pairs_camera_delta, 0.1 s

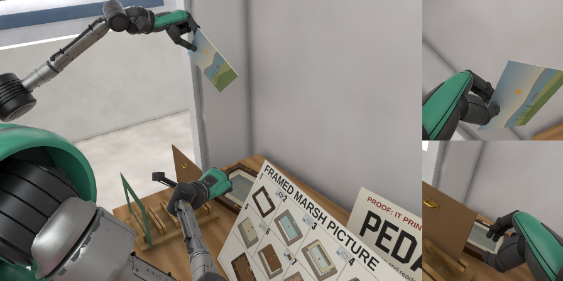R 13 145 1022, 17 48 86, 58 -75 30, 25, tips 15 27 124, 24 66 125, 6 67 125, -10 40 66, -22 39 59. L -42 -259 954, 54 55 63, -68 73 -6, 0, tips 14 -39 124, 24 -51 125, 5 -50 125, -10 -43 56, -22 -42 51. Base. Camera 714, -8 -88 -46

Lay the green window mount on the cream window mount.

R: position x=-58 y=-11 z=-39 rotation rx=-2.8 ry=-0.7 rz=+9.2 grip=-1 thumb thumb_x=+0 thumb_y=+0 thumb_z=+0 index index_x=+0 index_y=+0 index_z=+0 middle middle_x=+0 middle_y=+0 middle_z=+0 ring ring_x=+0 ring_y=+0 ring_z=+0 little little_x=+1 little_y=+0 little_z=+0 | L: position x=-1 y=+0 z=+1 rotation rx=+0.0 ry=+0.0 rz=-0.1 thumb thumb_x=+0 thumb_y=-14 thumb_z=-5 index index_x=-2 index_y=+6 index_z=-2 middle middle_x=+0 middle_y=+9 middle_z=-5 ring ring_x=+0 ring_y=+0 ring_z=+0 little little_x=+1 little_y=+1 little_z=+1 | base forward=+0 left=+0 turn_left=+0.0
